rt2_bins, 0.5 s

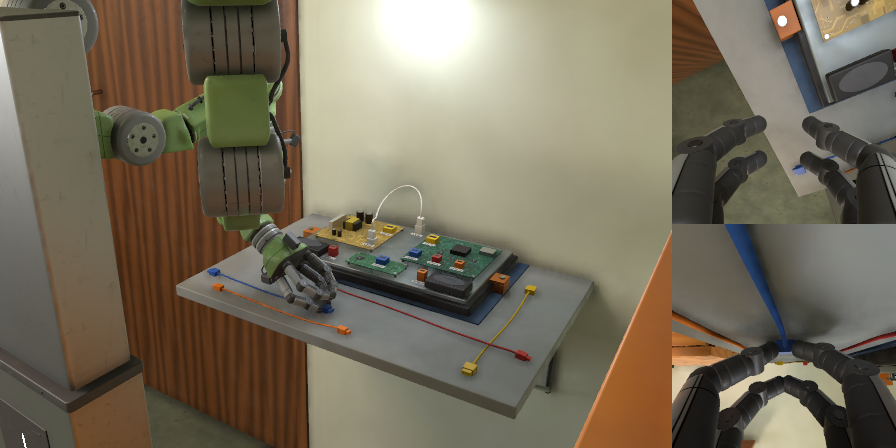R 353 -125 28, 0 -85 -53, 100 0 0, 9, tips 18 -11 144, 18 14 145, -18 3 146, -18 -5 145. L 485 143 134, -2 2 -100, -37 -93 -1, 31, tips 19 24 147, 18 -24 147, -18 -24 146, -18 24 146. Base. Camera -490 -776 618, 74 55 -38, 59 -81 0

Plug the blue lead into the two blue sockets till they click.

0 129 128 147 177 128 130 255 128 128 128 128 128 128 128 128 128 128 128 128 107 129 123 127 130 107 191 128 128 128 128 128 128 128 128 128 128 128 128 128 128 128
